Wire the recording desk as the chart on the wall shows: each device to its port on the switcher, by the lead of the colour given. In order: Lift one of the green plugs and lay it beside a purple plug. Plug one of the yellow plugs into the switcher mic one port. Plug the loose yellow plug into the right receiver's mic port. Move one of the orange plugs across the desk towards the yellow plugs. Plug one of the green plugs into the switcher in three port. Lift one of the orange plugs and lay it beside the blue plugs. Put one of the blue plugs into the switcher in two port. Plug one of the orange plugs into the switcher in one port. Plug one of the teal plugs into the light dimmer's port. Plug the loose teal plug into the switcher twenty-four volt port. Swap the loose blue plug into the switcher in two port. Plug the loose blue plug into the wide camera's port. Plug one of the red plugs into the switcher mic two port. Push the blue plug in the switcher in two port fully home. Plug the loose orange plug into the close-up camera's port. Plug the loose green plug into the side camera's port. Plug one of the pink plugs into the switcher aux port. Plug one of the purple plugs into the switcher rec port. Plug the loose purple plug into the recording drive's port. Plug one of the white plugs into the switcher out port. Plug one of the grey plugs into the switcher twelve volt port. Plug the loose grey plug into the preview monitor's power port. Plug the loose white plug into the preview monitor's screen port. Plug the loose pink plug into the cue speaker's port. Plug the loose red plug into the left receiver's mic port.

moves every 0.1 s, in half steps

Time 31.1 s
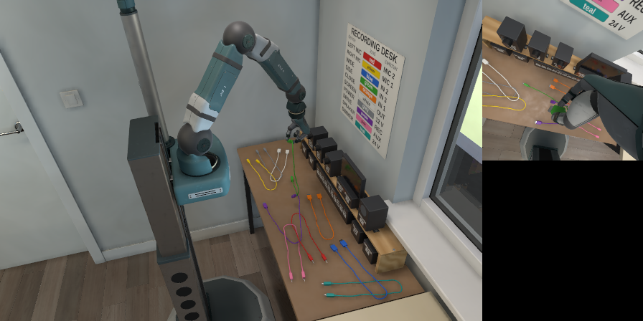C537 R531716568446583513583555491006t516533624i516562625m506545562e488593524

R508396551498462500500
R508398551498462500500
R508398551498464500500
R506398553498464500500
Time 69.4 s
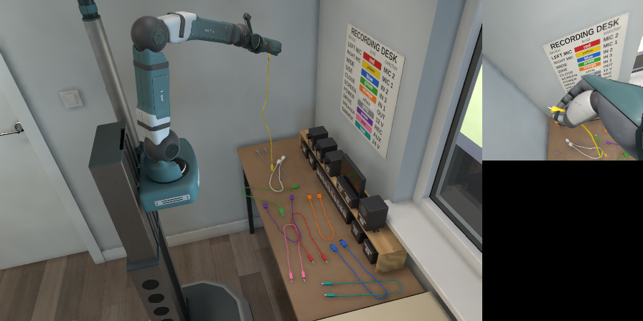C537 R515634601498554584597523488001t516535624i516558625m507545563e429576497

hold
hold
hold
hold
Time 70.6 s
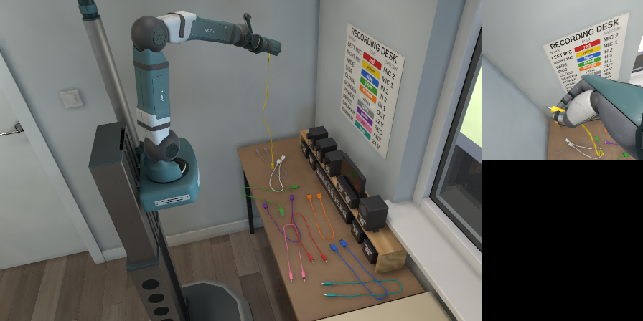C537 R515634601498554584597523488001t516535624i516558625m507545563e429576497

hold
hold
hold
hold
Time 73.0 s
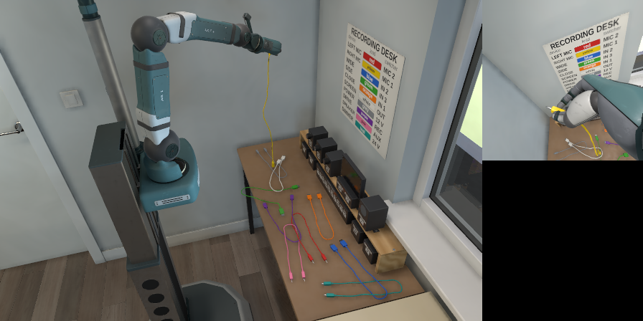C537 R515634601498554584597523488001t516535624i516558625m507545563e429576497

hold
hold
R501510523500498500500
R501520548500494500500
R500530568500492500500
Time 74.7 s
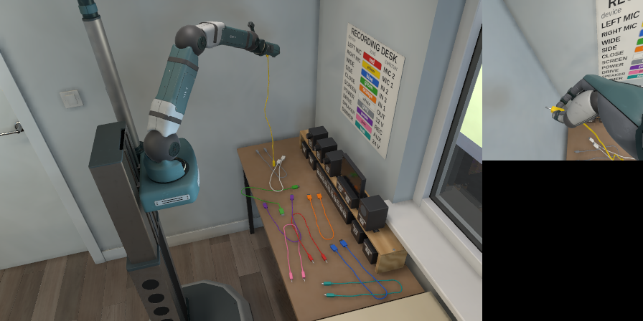C537 R514656653481555582597524506000t516536624i518557625m507545563e450596535

R500526562t501510497i500489496
R500526562502496499500t502512496i501487495
R499526557502496499500t502515495i501485494
R499520547i502485494
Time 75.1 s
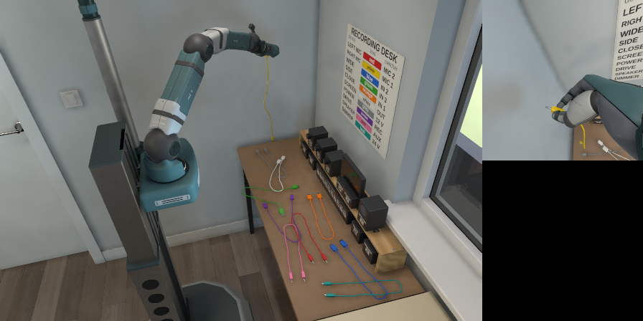C537 R514662666479555581597523510000t516536624i516557625m507545563e453607544

R500514535500498500500t503516494i503484494
R500506518t502513495i502487495
Rt501508498i501492498
Rt501506499i500493498
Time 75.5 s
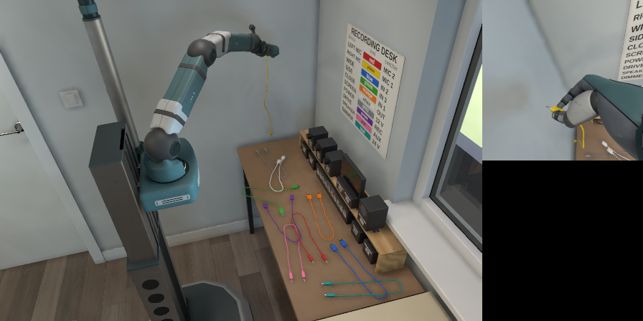C537 R514664671478555581597523511000t516536624i516558625m507545563e454611548

Ri501493498
Rt501506498
hold
hold
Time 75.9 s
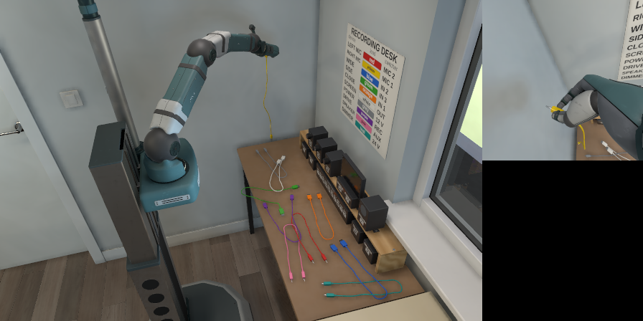C537 R514664671478554581597523511001t516535624i516558625m507545563e454611548

hold
R491520494500500500500
R480540489500498500500
R471550485
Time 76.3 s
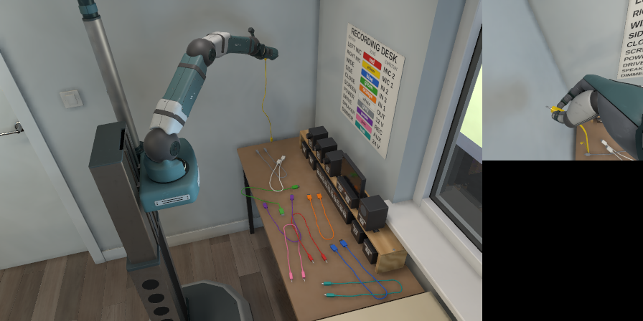C537 R512668669477554581597523512001t516535624i516558625m507545563e454611548

R463550481500496500500
R453548473500496500500t501507498i501492497
R444544466500494500500t501509497i502490496
R435542462500494500500t501511496i502489496
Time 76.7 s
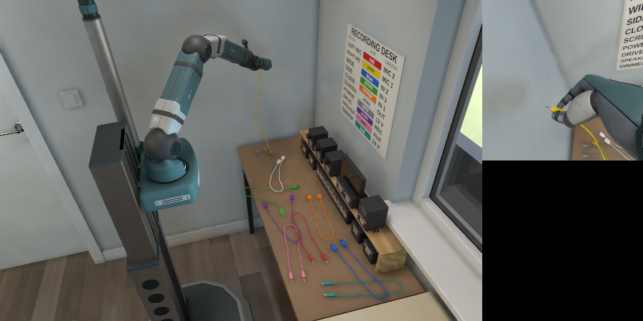C537 R502678664475554580596523514001t516535624i516558625m507545563e451606546

R432542459500494500500t501513496i502487496
R432546457500494500500t501515495i502486495
R433548453498494501500t501513496i502487495
R432552449498494501500t502514495i503485494
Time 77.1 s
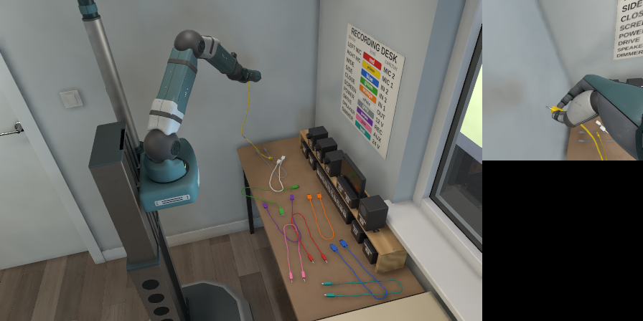C537 R488688655471554579595523519000t516536624i516557625m507545563e446601543

R435556446500494500500t502516494i503484493
R440562441498496501500
R449566437495498505500
R467572433492502508500
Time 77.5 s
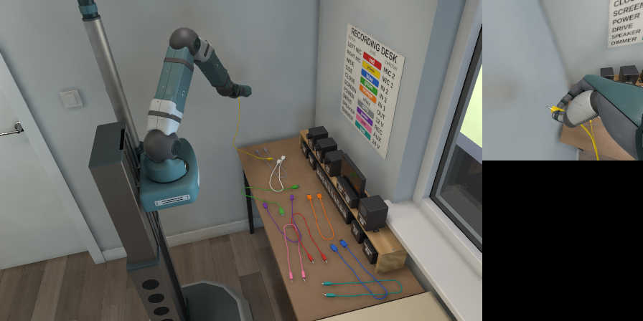C537 R476700642468555577595525521000t517536624i516557625m507545563e443599542

R484576428489506510500t501511497i502489497
R503578427487512513500t500509497i501491497
R515578428484516517500t501507498i501493498
R521578429484518517500t501506498
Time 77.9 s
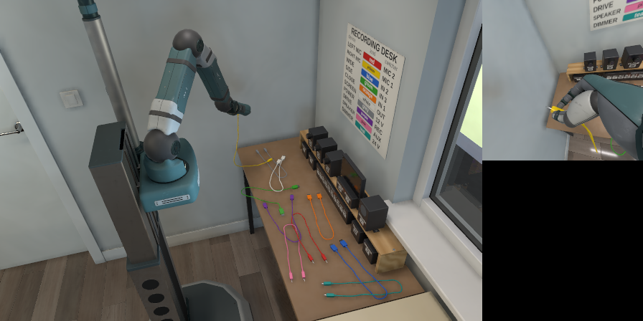C537 R475717627469559575593535511001t516536624i516558625m507545563e446601543

R523576427484518517500
R526578426484520517500
R528578426484520517500
R529578431484520517500
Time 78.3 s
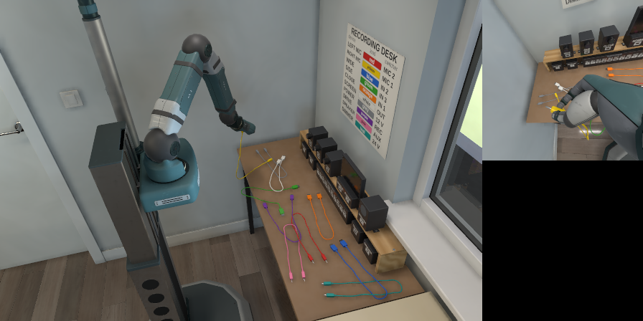C537 R480733611472563572588547494001t516535624i516558625m507545563e453607545

R533578438486520515500t501508498i501491497
R542578452489518512500i501492497
R552578469492516508500
R559574487495514505500
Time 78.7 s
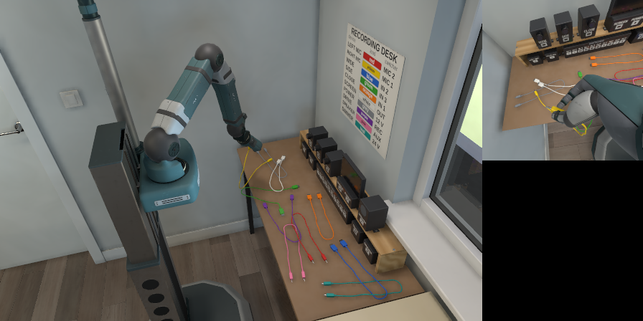C537 R488750602475567570582553478001t516535624i516558625m507545563e462617548

R562568498498512501500t501510497i502491497
R565566505500510500500t501511496i502489496
R565566505500510498500t501513495i502487495
R565566505500508498500t501514495i502485494
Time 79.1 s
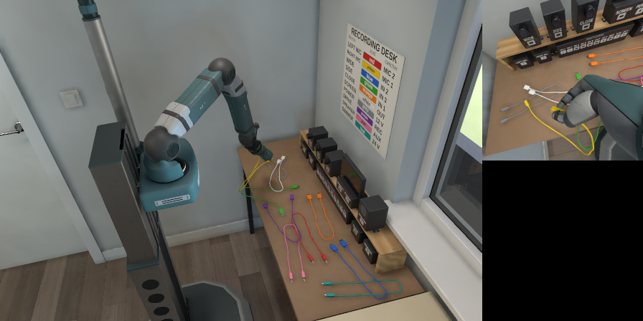C537 R501765603480567572579554472000t517536624i516558625m507545563e470632550

R564566507500508500500t501516494i502484493
R564566507500508500500
R564566507500508500500i503484494
R566564507500508498500
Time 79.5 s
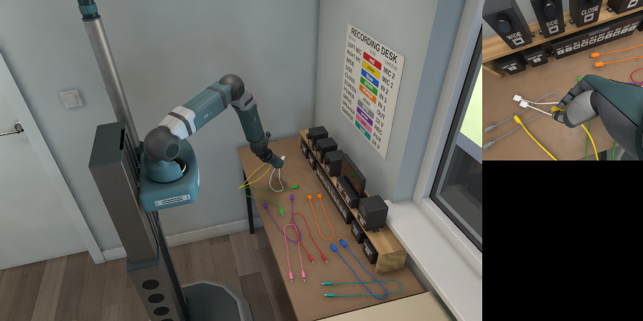C537 R514779605484567572577554467000t516536624i516557625m507545563e476648550

R566564507500508498500
R564564507500508500500
R562562506500508500500
R558552507500506498500
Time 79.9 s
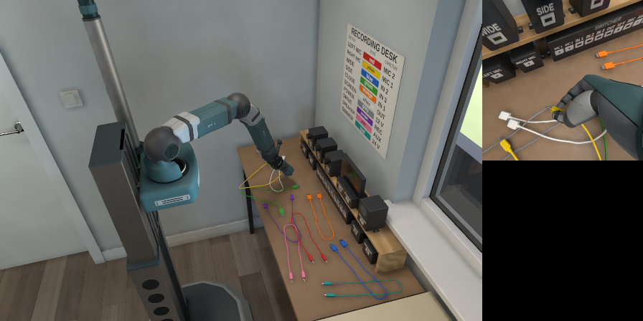C537 R527793607488567573575554463000t516536624i517557625m507545563e480666548

R556540507500506498500
R550528506
R544522504500504498500
R536516504
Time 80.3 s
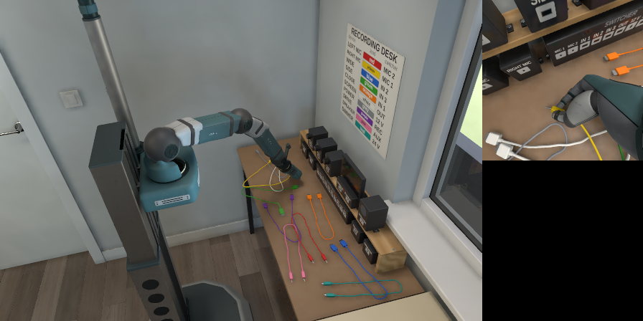C537 R537800609490567573575554461000t516536624i517557625m507545563e481680545

R524512502500504500500
R513506499t501513496i502486495
Rt501511497i501488496
R502498500500500498500t500505499i500493498
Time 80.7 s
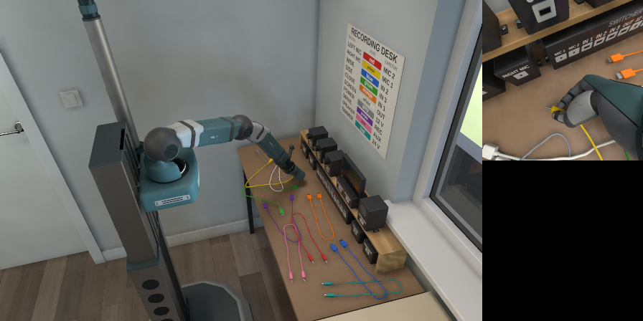C537 R541802610491567574574554460000t516536624i516558625m507545563e481684543

Rt501506498
hold
hold
Rt500503499i501496499
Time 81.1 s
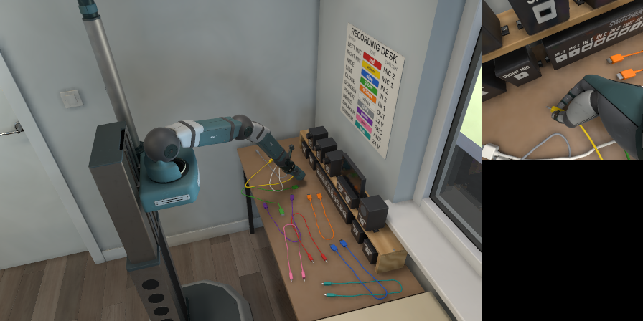C537 R541801610491567574574554460001t517535624i516558625m507545563e481684543

Rt499500500i500499500
R500500500500500500500t500498500i500502500
Rt500496500i500504500
Rt500496500
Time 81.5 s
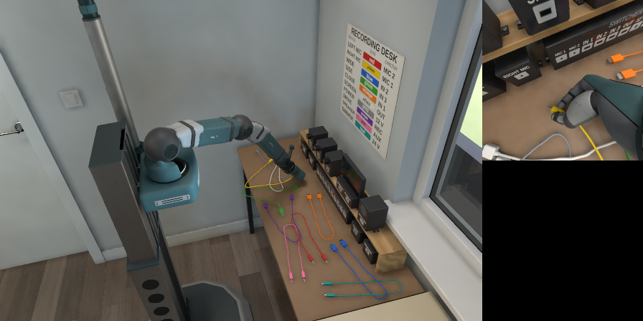C537 R541802610491567574574554460005t517533624i516560626m507545563e481684543

Ri500503500m500500501
Rt499499500i499502500m500500502
Rt499499500m500499507
R499492498t499498500i499503500m500499504
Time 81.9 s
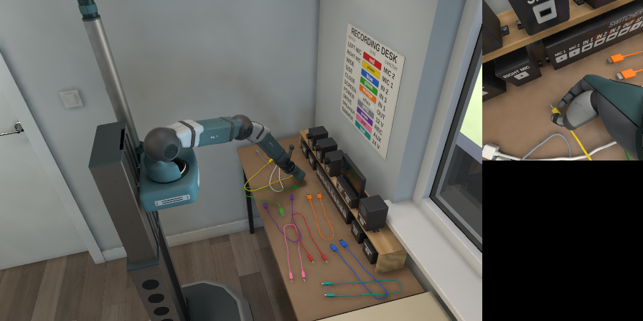C537 R541801610492567574574554460009t516530624i515563625m507544565e481684543

R499478498m499499507
R493468494m499500505
R478470487m499500505
R466474480m500500502
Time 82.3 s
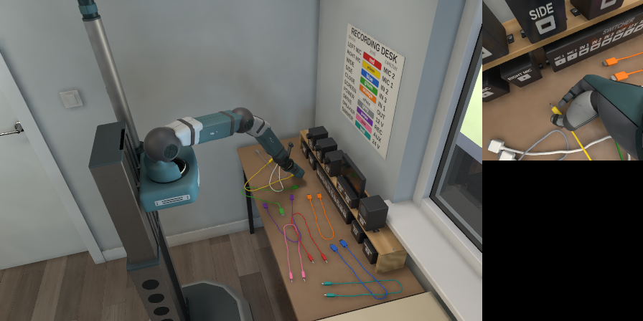C537 R539796608492567574574554460011t515529624i515566626m506543572e482676544

R462476477500498500500i500499500m500500502
R470482481
R483492492
R494498499
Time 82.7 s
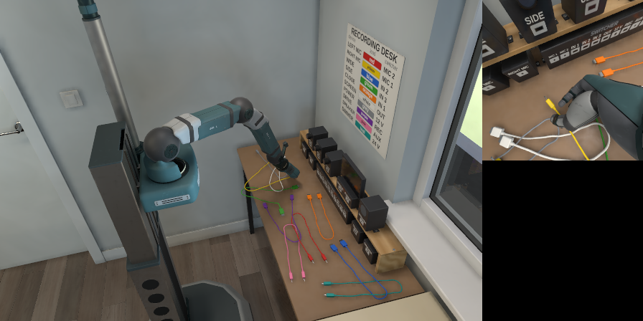C537 R533793604491567574575554461011t515529624i515565626m506543574e482667546

hold
hold
hold
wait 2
R490492500497490495500
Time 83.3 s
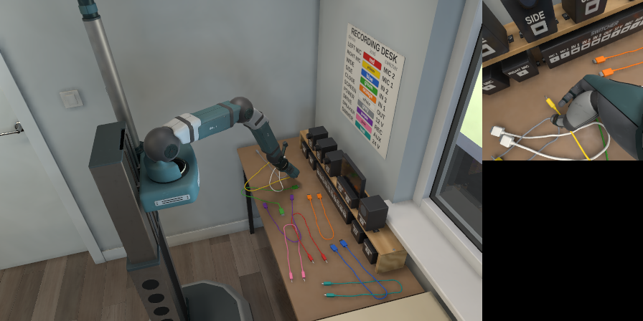C537 R533793604491567574575553461011t515529624i515565626m506543574e482667546

R478484497495478488500
R470478497492470484500
R468476497490468481500
R466476498490468481500
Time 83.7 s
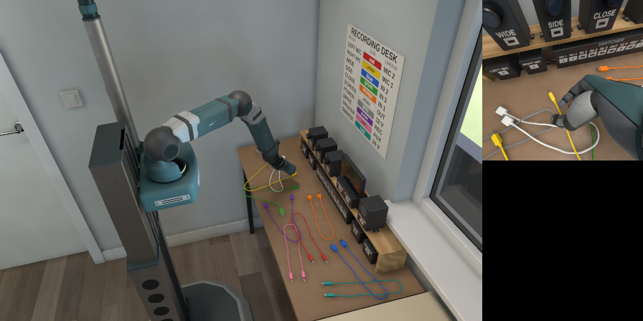C537 R526788603484573567588542476011t515529624i515565626m506543574e482661547

R466478498490468481500
R465482500490468481500
R465486500490468481500
R465488500490468481500
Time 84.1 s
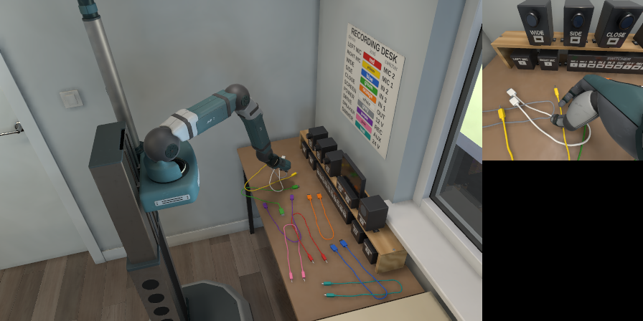C537 R519785602480580557596528495011t515529624i515565626m506543574e480655548

R466492498490468481500
R465492500490468481500
R463494500490468481500
R463494500490470479500
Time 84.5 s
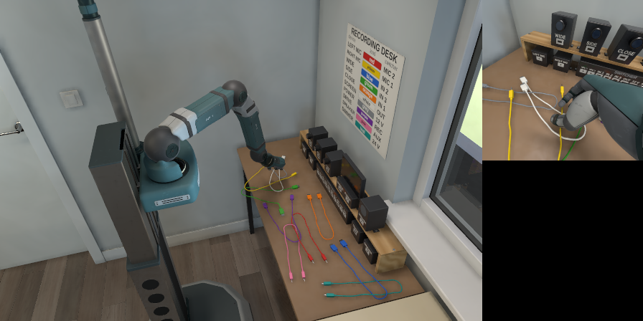C537 R512784601480587546598514517011t515529624i515565626m506543574e478652550

R466496498490470479500
R465498500490470479500
R463498500490470479500
R464498498490470479500
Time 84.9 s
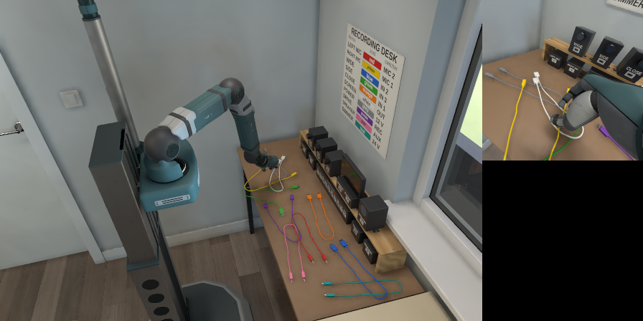C537 R505783600484592535593501538011t515529624i515565626m506543574e475650552

R464498498490470479500
R463500500490468479500
R463500500490470479500
R463500500491470477500
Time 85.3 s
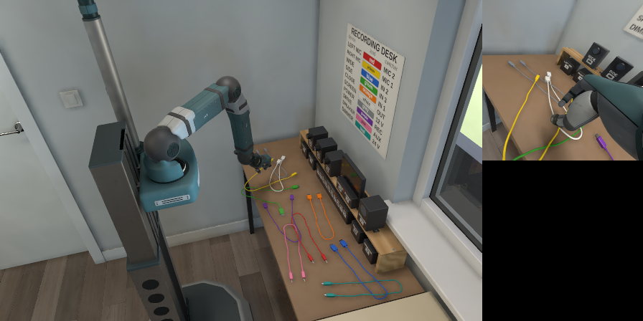C537 R498783599492596526581491558011t515529624i515565626m506543574e472649554

R464500498491470477500
R464500498491470477500
R464498498491470477500
R464500498491470477500
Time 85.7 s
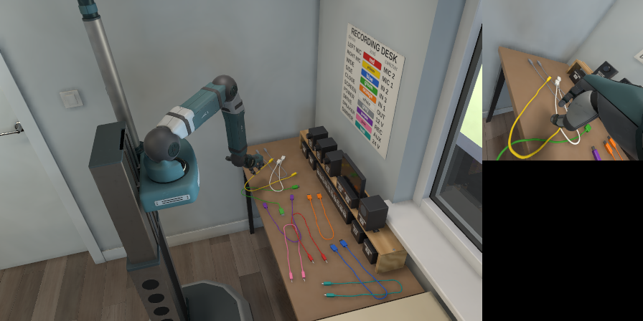C537 R491783598504598519564483575011t515529624i515565626m506543574e469649557

R464500498491470475500
R462500497491470475500
R462500495491470475500
R462502495491472477500
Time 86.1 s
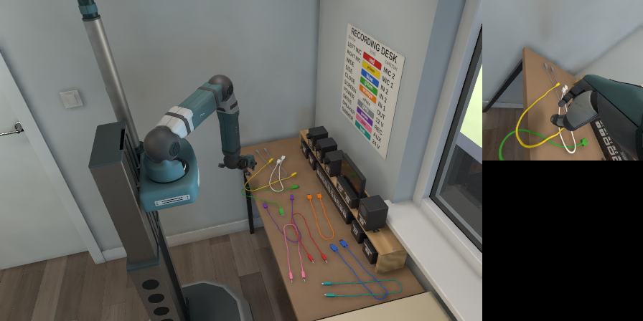C537 R484783597518597515542478588011t515529624i515565626m506543574e465649559

R464502496493472476500
R464500496493472476500
R464502496493472476500
R464502496493472476500
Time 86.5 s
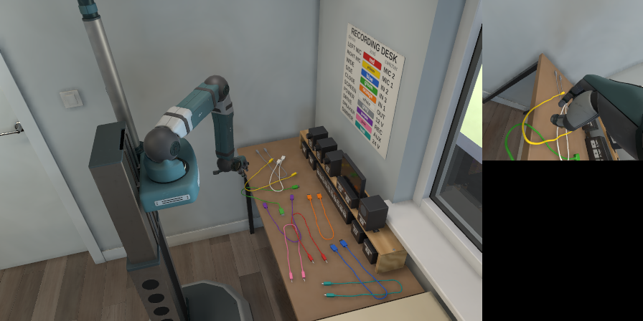C537 R477783596532593516519478596011t515529624i515565626m506543574e461651562

R464502496493472476500
R464500496494472474500
R464502494494472474500
R464502494496472474500
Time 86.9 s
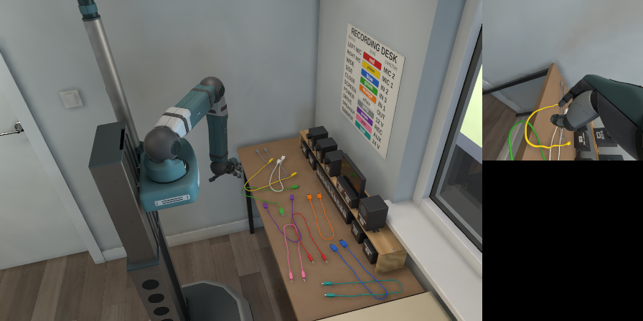C537 R471783595546587519495481598011t515529624i515565626m506543574e456653565

R466502494496472474500
R466502494496472474500
R464502494496474472500
R464504494496474472500
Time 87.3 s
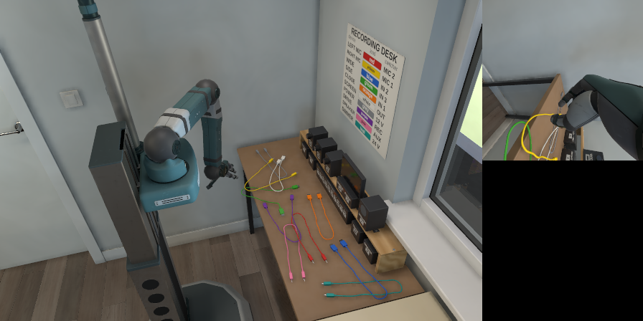C537 R464783594558577527472487595011t515529624i515565626m506543574e451656567

R466504494496474472500
R466502494496474472500
R467502492498476473500
R473502494499480477500
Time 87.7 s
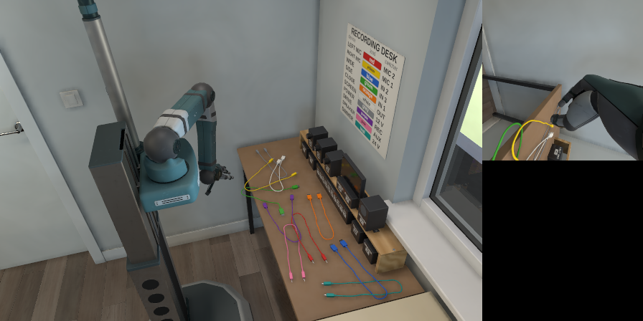C537 R457783593566565537453497588011t515529624i515565626m506543574e445660569

R479502495498484483500
hold
R496500499500498498500
hold
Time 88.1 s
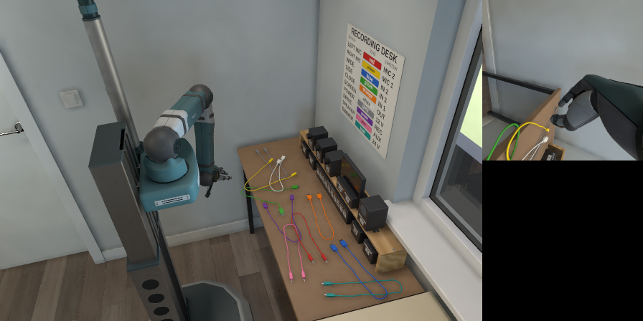C537 R455783593568562540449500586011t515529624i515565626m506543574e443662570

hold
hold
B506500500
B516500500
B528500500
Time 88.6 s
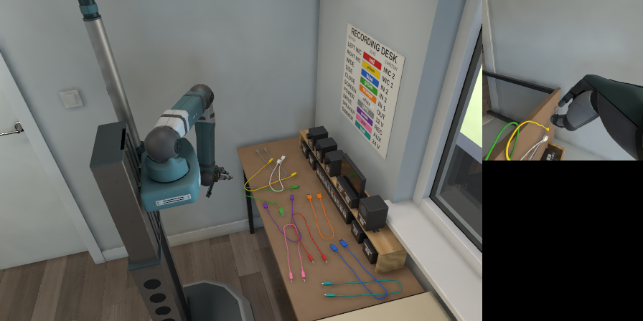C537 R458783593568561540449500586011t515529624i515565626m506543574e446662570

B539500500
B549500501
B557500501
B563500501
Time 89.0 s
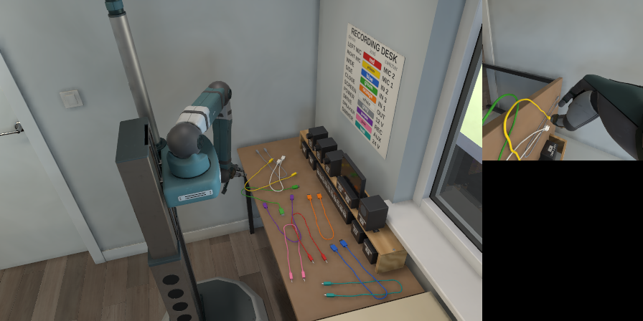C537 R477783598568562540449500586011t515529624i515565626m506543574e465662574

B566500500
B567500500
B567500500
B564500501
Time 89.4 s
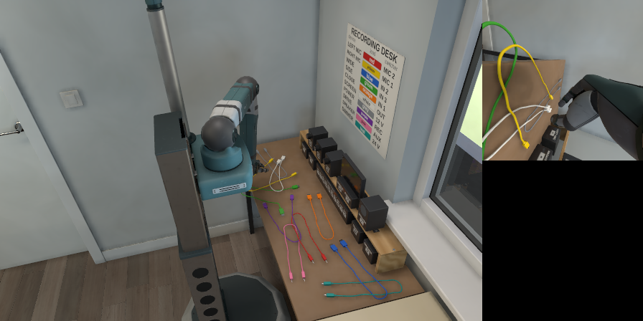C537 R501783603568562540449500586011t515529624i515565626m506543574e492662580

B559500500
B552500500
B543500500
B533500500
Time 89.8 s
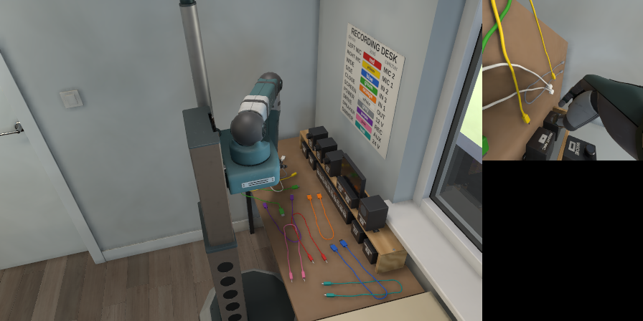C537 R527783608567562540449500586011t515529624i515565626m506543574e514662585

B521500500
B510500500
hold
hold
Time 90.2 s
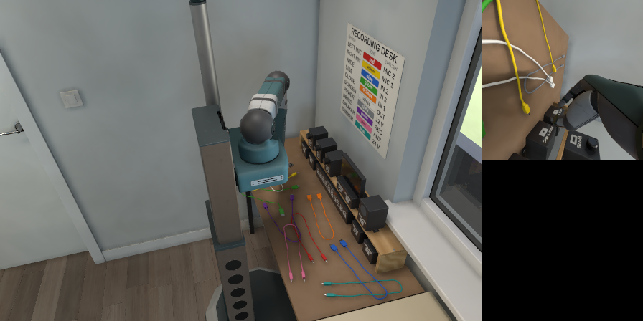C537 R532783610567562541449500586011t515529624i515565626m506543574e520662586

hold
hold
R512512503500502500500
R522526503500504500500
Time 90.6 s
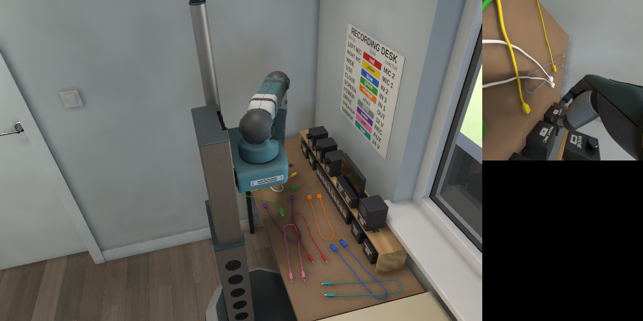C537 R533784610568562540449500586011t515529624i515565626m506543574e520663586

R522540503500504500500
R514544501500504500500
R506538499
R500528500
